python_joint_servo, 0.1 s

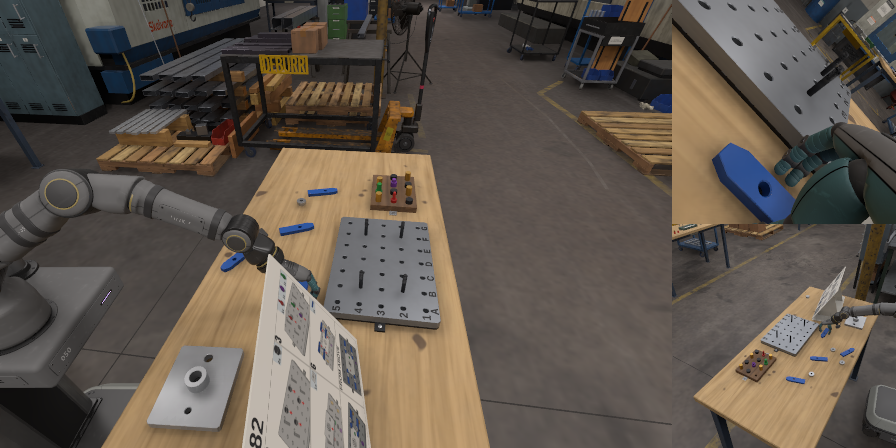R joints -30 56 -34 67 27 29 5, 674 94 14, 0 0 -100, 99 -13 0, 45, tips 13 11 104, 18 68 105, 3 68 105. Torso joints 506. Base. Camera 770 -432 633, -1 79 -61, 100 0 -1
arm.servo_j([-0.523, 0.976, -0.597, 1.161, 0.477, 0.508, 0.092])
arm.gripper.move(0.045)
arm.move_thumb(0.013, 0.011, 0.104)
arm.move_index(0.018, 0.068, 0.105)
arm.move_middle(0.003, 0.068, 0.105)
torso.move(0.506)
base.move(0.000, 0.000, 0.000)

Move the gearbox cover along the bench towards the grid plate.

arm.servo_j([-0.555, 0.884, -0.615, 1.245, 0.458, 0.517, 0.080])
arm.gripper.move(0.054)
arm.move_thumb(0.013, 0.007, 0.104)
arm.move_index(0.018, 0.072, 0.105)
arm.move_middle(0.003, 0.073, 0.105)
